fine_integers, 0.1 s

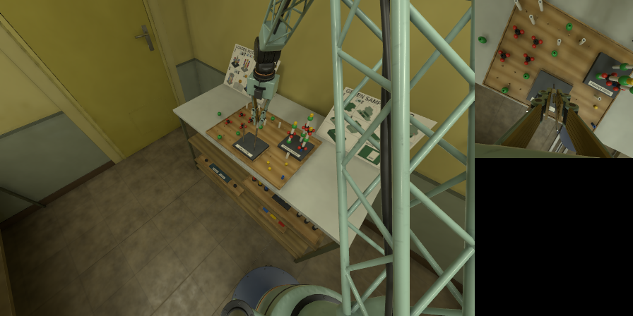R 724 433 182, -1 0 -100, 0 -100 0, 13. Base. Camera 47 241 784, 54 25 -80, 42 -91 0
72367,43319,18201,31373,29,-100,1328,0,0,0

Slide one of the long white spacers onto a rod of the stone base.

72333,43297,13389,31429,27,7,946,-11,4,3
